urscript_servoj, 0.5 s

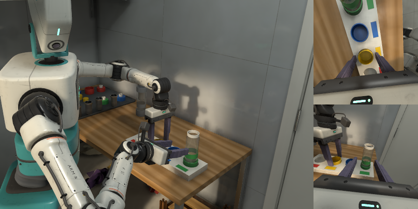R joints 38 54 -68 133 -6 -43 -115, 488 -64 979, 79 53 -31, 56 -83 0, 68. L joints 76 32 -81 97 -101 93 2, 465 126 897, 0 0 -100, -88 -47 0, 74. Torso joints 384. Camera 187 -981 1547, 21 90 -38, 98 -22 4
servoj([0.6548, 0.9458, -1.1882, 2.3196, -0.1083, -0.7445, -2.0057]) # right
rq_move(120) # right
servoj([1.3300, 0.5543, -1.4190, 1.6932, -1.7695, 1.6186, 0.0375]) # left
rq_move(108) # left
set_torso([0.384])

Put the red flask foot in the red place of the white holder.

servoj([0.6554, 0.9451, -1.1884, 2.3199, -0.1080, -0.7458, -2.0063]) # right
servoj([1.3667, 0.6075, -1.3777, 1.7510, -1.7201, 1.6648, 0.1013]) # left
rq_move(107) # left
